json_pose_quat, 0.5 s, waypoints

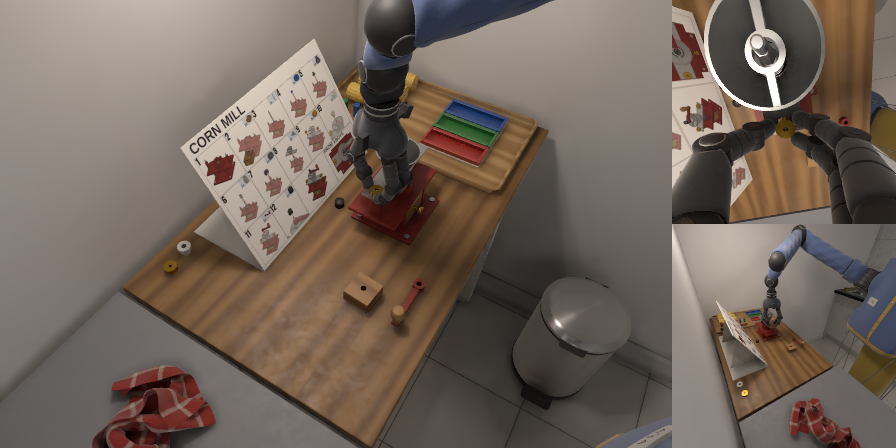R 731 -185 144, -3 0 -100, -99 -11 3, 20, tips 0 -22 176, 15 20 178, -15 20 177. Base. Camera 221 301 873, 51 -39 -77, -60 -80 0
{"arm": {"position": [0.731, -0.185, 0.144], "rotation": [0.011, 0.745, -0.667, -0.011], "gripper": 0.020, "thumb": [0.000, -0.022, 0.176], "index": [0.015, 0.020, 0.178], "middle": [-0.015, 0.020, 0.177]}, "base": [0.000, 0.000, 0.000]}

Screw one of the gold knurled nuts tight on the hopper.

{"arm": {"position": [0.730, -0.183, 0.144], "rotation": [0.015, 0.943, -0.334, -0.008], "gripper": 0.017, "thumb": [0.000, -0.021, 0.176], "index": [0.015, 0.017, 0.178], "middle": [-0.015, 0.017, 0.177]}}
